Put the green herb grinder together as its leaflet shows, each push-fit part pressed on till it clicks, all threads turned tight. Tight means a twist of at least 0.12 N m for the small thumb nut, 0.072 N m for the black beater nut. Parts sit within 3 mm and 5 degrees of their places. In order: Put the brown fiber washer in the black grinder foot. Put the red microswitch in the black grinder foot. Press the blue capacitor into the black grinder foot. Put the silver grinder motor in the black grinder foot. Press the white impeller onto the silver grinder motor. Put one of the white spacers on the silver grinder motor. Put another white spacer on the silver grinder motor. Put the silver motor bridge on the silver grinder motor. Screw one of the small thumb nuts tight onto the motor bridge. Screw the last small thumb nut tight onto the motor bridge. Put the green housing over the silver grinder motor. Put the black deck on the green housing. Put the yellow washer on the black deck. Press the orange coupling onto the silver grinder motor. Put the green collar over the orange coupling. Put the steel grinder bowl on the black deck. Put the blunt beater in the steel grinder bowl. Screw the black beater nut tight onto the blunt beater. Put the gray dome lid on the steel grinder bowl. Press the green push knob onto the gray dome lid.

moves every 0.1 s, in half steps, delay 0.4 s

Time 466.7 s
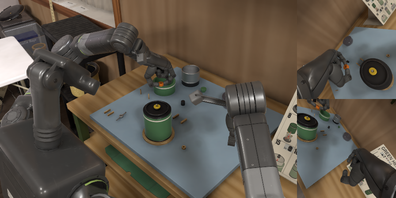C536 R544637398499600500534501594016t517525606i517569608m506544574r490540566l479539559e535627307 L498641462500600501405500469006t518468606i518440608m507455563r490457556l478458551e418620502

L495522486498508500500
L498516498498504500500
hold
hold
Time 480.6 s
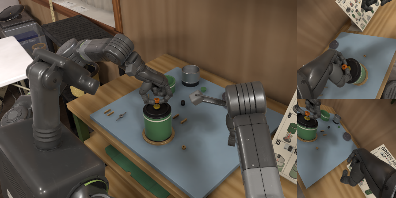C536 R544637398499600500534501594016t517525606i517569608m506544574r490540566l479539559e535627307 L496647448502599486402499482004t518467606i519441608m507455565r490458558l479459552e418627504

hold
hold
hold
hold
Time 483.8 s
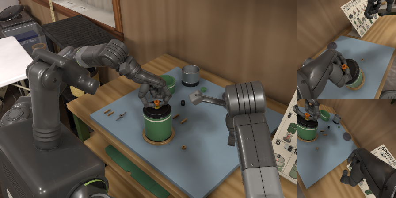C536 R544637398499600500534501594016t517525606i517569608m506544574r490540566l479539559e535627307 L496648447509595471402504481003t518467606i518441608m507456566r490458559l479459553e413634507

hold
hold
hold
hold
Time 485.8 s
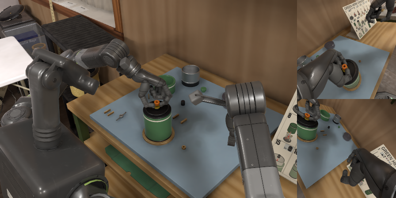C536 R544637398499600500534501594016t517525606i517569608m506544574r490540566l479539559e535627307 L496649447509592461402502481006t518469606i518439608m507456566r490458559l479459553e412638508

Lt499500500m500500505r500502503
Lm500500503r500501503
Lm500500502l500500502
Lr500500502
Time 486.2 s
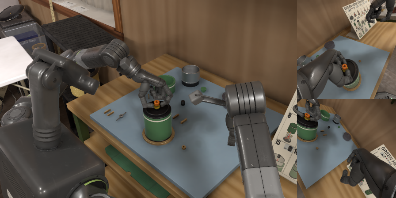C536 R544637398499600500534501594016t517525606i517569608m506544574r490540566l479539559e535627307 L496649447509592461402502481011t518472606i518435608m507456568r490459560l478459554e412638508

hold
Lr500499501l500501501
hold
Ll501501501
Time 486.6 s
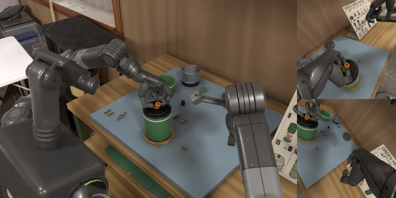C536 R544637398499600500534501594016t517525606i517569608m506544574r490540566l479539559e535627307 L496649447510592461402502481011t517472606i517435608m507457573r490460564l478459557e412638508

hold
hold
L496492502502500500500t500503500i500497499
L496486500504500502500
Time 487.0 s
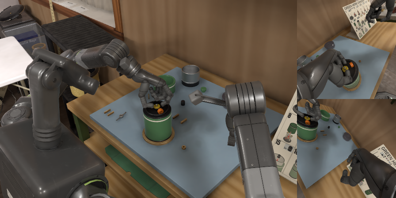C536 R544637398499600500534501594016t517525606i517569608m506544574r490540566l479539559e535627307 L496649447510592461402502481011t517472606i517435608m507457574r490460565l478460559e412638508

L498480500512498505500
L498480498518496505500i500499500
L500484496526492507500
L500488492532492510500
L502490490535492512500
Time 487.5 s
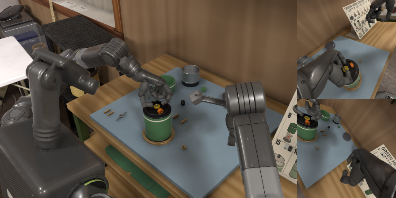C536 R544637398499600500534501594016t517525606i517569608m506544574r490540566l479539559e535627307 L496647447509592463402501481015t517475606i517432607m507457574r490460566l479460559e413635507

L503494488535492512500
L503498488538490510500
L500500490538490510500
L500500490537492512500
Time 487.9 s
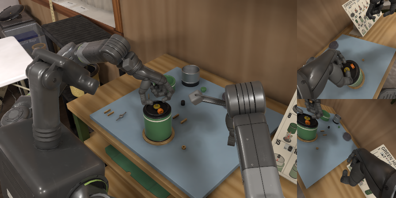C536 R544637398499600500534501594016t517525606i517569608m506544574r490540566l479539559e535627307 L496645447505597478403500477016t517475606i517432607m507457574r490460566l479460559e418628504

L502498490535492512500e538448452
L502498490534492510500e527438449
L500500492530492509500e519438449
L498504494524494507500e514452457
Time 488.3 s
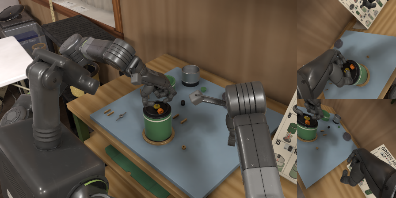C536 R544637398499600500534501594016t517525606i517569608m506544574r490540566l479539559e535627307 L497645446497600507405499470016t517475606i517432607m507457574r490460566l479460559e429615495

L498508498518496505500e509470470
L498504502510498502500e505484484
hold
hold
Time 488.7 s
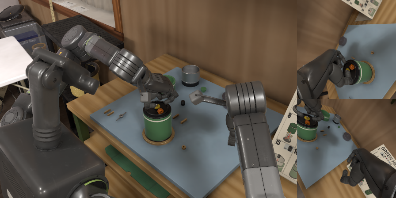C536 R544637398499600500534501594016t517525606i517569608m506544574r490540566l479539559e535627307 L497645444488595529407499464016t517475606i517432607m507457574r490460566l479460559e433603485

hold
hold
hold
hold
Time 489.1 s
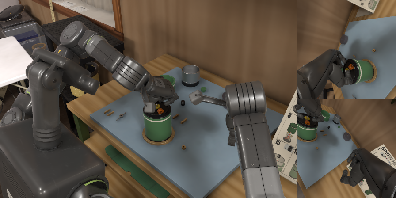C536 R544637398499600500534501594016t517525606i517569608m506544574r490540566l479539559e535627307 L497646445486593534407500463016t517475606i517432607m507457574r490460566l479460559e434601483

L498500498
L498504496
L498508496
L498510498
L496510498
L496510500
L496508500
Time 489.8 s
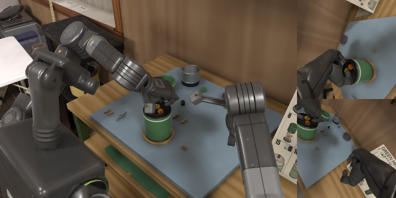C536 R544637398499600500534501594016t517525606i517569608m506544574r490540566l479539559e535627307 L498647444486593534407500463016t517475606i517432607m507457574r490460566l479460559e434601483

L498506500
L498504500
L498504500
L496504500
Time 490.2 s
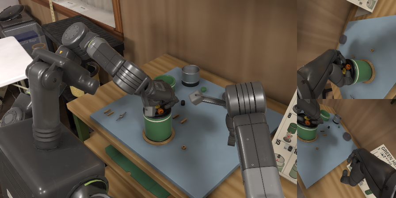C536 R544637398499600500534501594016t517525606i517569608m506544574r490540566l479539559e535627307 L498649444486593534407500463016t517475606i517432607m507457574r490460566l479460559e435603483

L496504500
L498498500
Li500500501
hold
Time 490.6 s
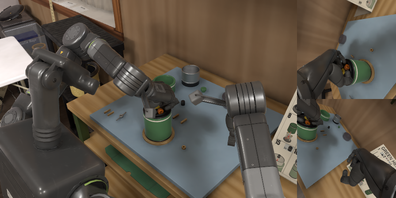C536 R544637398499600500534501594016t517525606i517569608m506544574r490540566l479539559e535627307 L498650444486593534407500463016t517475606i517432607m507457574r490460566l479460559e435603483

L496498500
hold
hold
Lt500499501i500501501
Lt500499500i500501500
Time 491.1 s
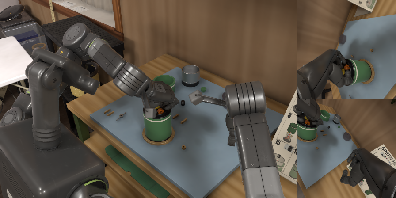C536 R544637398499600500534501594016t517525606i517569608m506544574r490540566l479539559e535627307 L498650444486593534407500463016t517475606i517432607m507457574r490460566l479460559e435603483

Lt500497499i500503499m500500499r500500499l500500499
Lt500495498i501505498m500500497r500500497l500500497
Ll501500497
Lt500497499i500503499m500500497r500500497
L496498502t500498500i500502500m500500497r500500497l501499498
L496500502t500503502i500498502m500500504r500500503l500501503
Lt500502502l500501504
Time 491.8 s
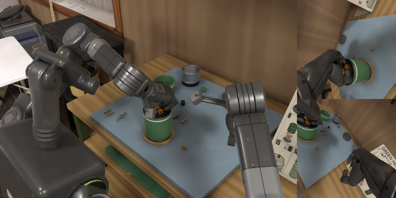C536 R544637398499600500534501594016t517525606i517569608m506544574r490540566l479539559e535627307 L498650444486593534407500463009t517470605i518436606m507457571r490460563l479460557e435603483

L498500502r500499503
L498500502r500500501
hold
Li499499501
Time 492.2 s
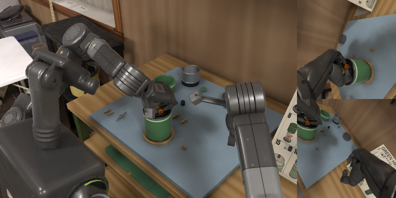C536 R544637398499600500534501594016t517525606i517569608m506544574r490540566l479539559e535627307 L497651444486593534407500463009t517470606i518436607m507457572r490460564l479461557e435603484

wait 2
Lt500495500i500504501
hold
Li500505500
Lt500502499i500501499
Lt501499498i501503498m500500498r500500499l500500499
Lt501496497i501505497m500500497r500500497l500500497
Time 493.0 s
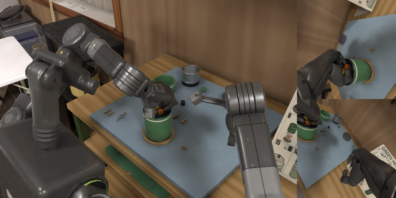C536 R544637398499600500534501594016t517525606i517569608m506544574r490540566l479539559e535627307 L498651444486593534407500463008t517470607i518437608m507457574r490460566l479461559e435603484

Lt501497499i501503499m500500497l501500497
Lt500499500i500502500m500500497r500500497
Lm500500497r500500497l501499498
Lt500498499i500503499m500500497l500499498
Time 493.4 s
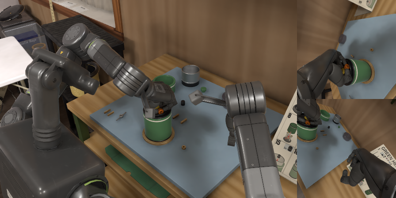C536 R544637398499600500534501594016t517525606i517569608m506544574r490540566l479539559e535627307 L498651444486593534407500463005t518468606i518439607m507457573r490460565l479461559e435603484

Lm500500497r500499498
Lt500499499i500502499l500499499
L498496500
L496494500
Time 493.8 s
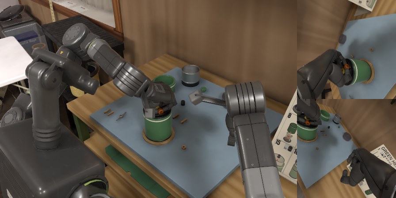C536 R544637398499600500534501594016t517525606i517569608m506544574r490540566l479539559e535627307 L497651444486593534407500463005t518468606i518439608m507456570r490460562l479461556e435603484

L496490500m500500501
L496484500e492482492
L498478500e489474489
L498476500e487472487
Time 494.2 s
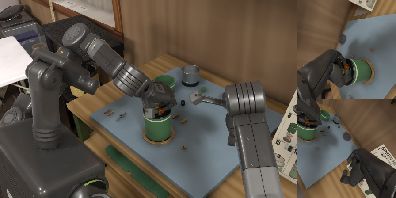C536 R544637398499600500534501594016t517525606i517569608m506544574r490540566l479539559e535627307 L498651444486593534407500463005t518467606i518439608m507456567r490459560l479459554e435603484

L496476500e490482492
L496478500e494488494
L498484502
hold
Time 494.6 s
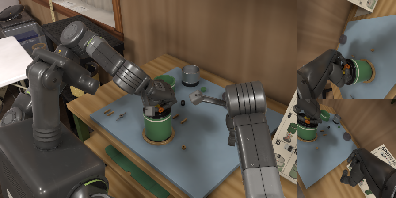C536 R544637398499600500534501594016t517525606i517569608m506544574r490540566l479539559e534627307 L498647444486593534407500463005t518467606i518439608m507456568r490459560l479459554e433599482

hold
hold
hold
hold
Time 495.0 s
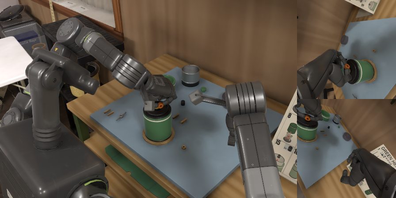C536 R544637398499600500534501594016t517525606i517569608m506544574r490540566l479539559e534627307 L498644444486593534407500463005t518467606i518439608m507456568r490459560l479459554e432597481

hold
L496494506494500498500
L493490514488498493500
L491490522484498493500
L489492527484498493500
L488494535484498493500
L488496539484498491500
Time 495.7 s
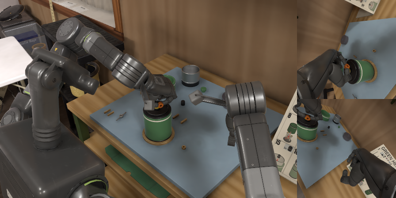C536 R544637398499600500534501594016t517525606i517569608m506544574r490540566l479539559e534627307 L497644445487594532407500463005t518467606i518439608m507456568r490459560l479459554e430598483

L486500545484498493500
L486502549484498493500
L485506555484498493500
L485508557484498491500
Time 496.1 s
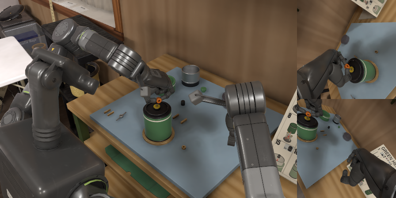C536 R544637398499600500534501594016t517525606i517569608m506544574r490540566l479539559e534627307 L496643451491597521408500461005t518467606i518439608m507456568r490459560l479459554e423603491

L485514559484498493500e444536535
L487518559484498493500
L487526557484498493500
L487532555484498491500
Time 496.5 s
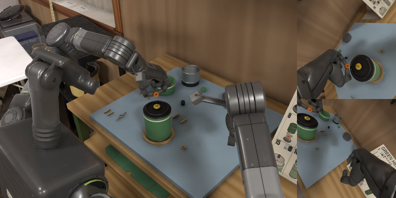C536 R544637398499600500534501594016t517525606i517569608m506544574r490540566l479539559e534627307 L494644460496599510408500460005t518467606i518439608m507456568r490459560l479459554e413610500

L488542547484498493500
L490548540484498493500
L493554528484498493500
L493554520484498491500
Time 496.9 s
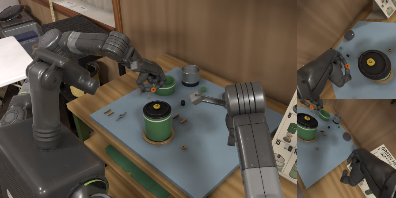C536 R544637398499600500534501594016t517525606i517569608m506544574r490540566l479539559e535627307 L492648470500600500409500459005t518467606i518439608m507456568r490459560l479459554e405616504

L493552514486498491500
L496550510484498493500e472532507
L498546508484498493500
L498542506484498493500
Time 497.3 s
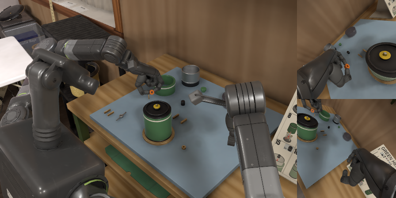C536 R544637398499600500534501594016t517525606i517569608m506544574r490540566l479539559e534627307 L491659479506599488409500458005t518467606i518439608m507456568r490459560l479459554e395629509

L496538502484498493500
L496532500484498493500
L498524500490498494500
L498516500
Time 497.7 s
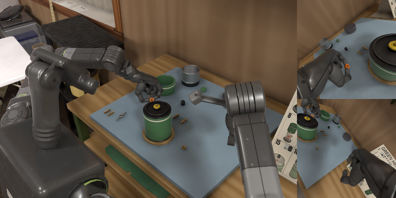C536 R544637398499600500534500594016t517525606i517569608m506544574r490540566l479539559e534627307 L490668480510597479410500456005t518467606i518439608m507456568r490459560l479459554e390634510

L498508500
L498502500
hold
hold
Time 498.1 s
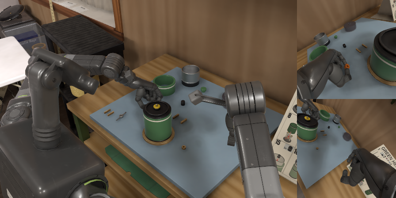C536 R544637398499600500534501594016t517525606i517569608m506544574r490540566l479539559e534627307 L490675480515594469411500455005t518467606i518439608m507456568r490459560l479459554e386640511

hold
Li501503498
hold
hold
L498500498
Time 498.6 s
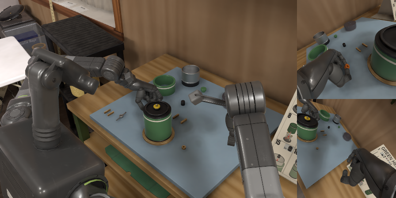C536 R544637398499600500534501594016t517525606i517569608m506544574r490540566l479539559e534627307 L490676480516594469411500455005t518467606i518439608m507456568r490459560l479459554e386640511

L498504498
L498508500
L498508500
L498508500
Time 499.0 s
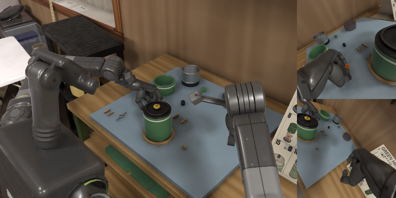C536 R544637398499600500534501594016t517525606i517569608m506544574r490540566l479539559e534627307 L490676480516594469411500455004t518467606i519440607m507456568r490459560l479459554e386640511

L498506500
hold
L498500502
L496500504
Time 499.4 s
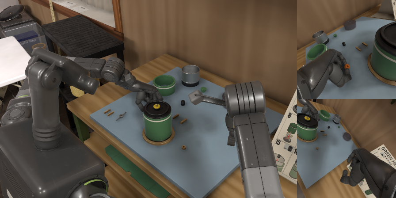C536 R544637398499600500534501594016t517525606i517569608m506544574r490540566l479539559e534627307 L490678480515594469411500455004t518467606i519440607m507456568r490459560l479459554e386641511

L496502504
L496502504
L496502504
L496502502
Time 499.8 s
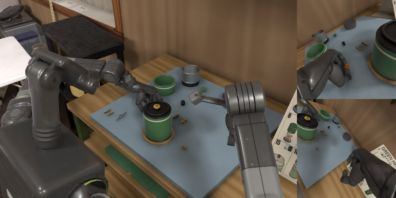C536 R544637398499600500534501594016t517525606i517569608m506544574r490540566l479539559e534627307 L490679481516594469411500455004t518467606i519440607m507456568r490459560l479459554e386642511

L496502502
hold
L498500500
hold
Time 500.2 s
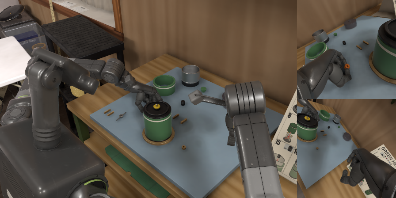C536 R544637398499600500534501594016t517525606i517569608m506544574r490540566l479539559e534627307 L490680482516594469411500455004t518467606i519440607m507456568r490459560l479459554e385642511

hold
hold
Lt500499500i500502499
Lt500499500i500501500
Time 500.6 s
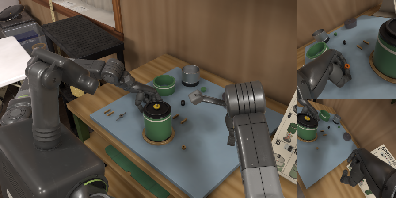C536 R544637398499600500534501594016t517525606i517569608m506544574r490540566l479539559e534627307 L490680482516594469411500455004t518467606i519440607m507456568r490459560l479459554e385642511

Lt500501500i500499500
Lt500502500i500499500
Lt500503500i500498500
Lt500503500i500498500
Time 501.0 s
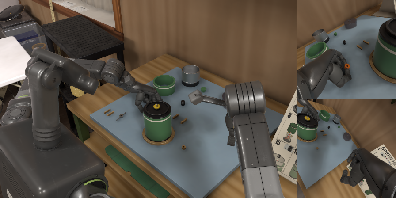C536 R544637398499600500534501594016t517525606i517569608m506544574r490540566l479539559e534627307 L490680482516594469411500455004t518467606i518440607m507456568r490459560l479459554e385642511

Lt499505500i499494500m500500501r500500501l500500501
Lm500500504r500500502l500501502
Lm500500505r500501504l500502503
Lr500501504l500501504
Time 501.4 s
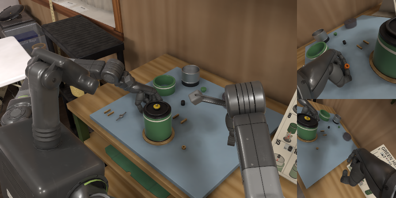C536 R544637398499600500534501594016t517525606i517569608m506544574r490540566l479539559e534627307 L490680482515594469411500455008t518470606i518438607m507456568r490459560l479459554e385642511

Lm499500502r500500502l501501502
Lr500500502l501500502
Lm500500501l500500501
hold
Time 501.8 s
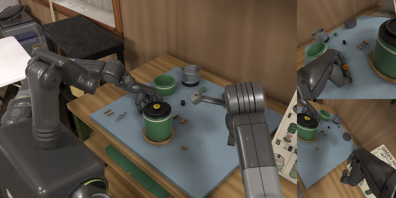C536 R544637398499600500534501594016t517525606i517569608m506544574r490540566l479539559e534627307 L490680482516594469411500455015t517474606i517432607m507457572r490460563l478461557e385642511

L498496500
L498482500502498502500
L498466498504496504500
L500456496512490509500
L500454496521482513500
L500452496527476517500e556442493
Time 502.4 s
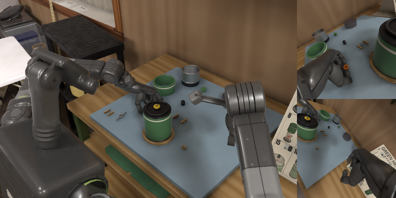C536 R544637398499600500534501594016t517525606i517569608m506544574r490540566l479539559e534627307 L490680482515594469411500455015t517474606i517432607m506457574r490460566l478461559e385642511

L498452496527476517500e561438487
L498454496527476517500e557438485
L498458496525478517500e559450483
L500472498515486511500e541466486
